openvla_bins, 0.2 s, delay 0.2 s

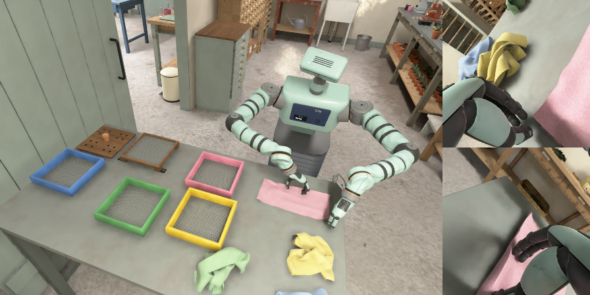R 328 183 1136, -5 77 63, 95 24 -22, 52, tips 13 7 105, 18 71 105, 3 71 105. L 430 291 1002, -4 77 63, 63 -47 62, 8, tips 12 -29 104, 18 -50 105, 3 -50 105. Base. Camera 858, 4 -77 -63

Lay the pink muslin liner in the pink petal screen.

128 128 128 128 128 128 149 127 131 128 128 124 128 128 125 128 124 120 127 127 143 140 26 128 128 128 128 128 128 128 128 128 128 128 128
